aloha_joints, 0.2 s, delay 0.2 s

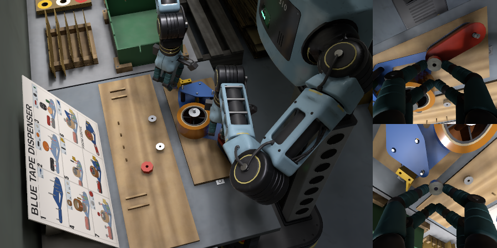R joints 99 43 -128 126 -109 63 -138, 355 -162 108, 7 -6 -100, 71 71 1, 18, tips 19 -15 131, 19 19 132, -19 6 128, -19 -4 128. L joints 55 29 -100 127 -135 87 170, 255 35 72, 8 -4 -100, 37 93 0, 19, tips 18 17 131, 19 -19 132, -19 -7 128, -19 6 128. Torso joints 830. Base. Camera 525 728 1063, -15 -59 -79, -97 26 -1
[0.965, 0.507, -1.749, 2.217, -2.361, 1.518, 2.963, 0.17, 0.018, 0.017, 0.131, 0.019, -0.019, 0.132, -0.019, -0.007, 0.128, -0.019, 0.006, 0.128, 1.728, 0.747, -2.240, 2.197, -1.906, 1.103, -2.408, 0.16, 0.019, -0.015, 0.131, 0.019, 0.019, 0.132, -0.019, 0.006, 0.128, -0.019, -0.004, 0.128, 0.830, 0.000, 0.000, 0.000]

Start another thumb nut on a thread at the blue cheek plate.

[0.965, 0.507, -1.750, 2.214, -2.362, 1.516, 2.962, 0.04, 0.018, 0.007, 0.128, 0.019, -0.003, 0.126, -0.019, -0.004, 0.127, -0.019, 0.003, 0.127, 1.771, 0.760, -2.300, 2.301, -1.963, 1.076, -2.720, 0.03, 0.019, 0.002, 0.124, 0.019, -0.009, 0.119, -0.019, -0.007, 0.120, -0.019, 0.009, 0.120, 0.831, 0.000, 0.000, 0.000]
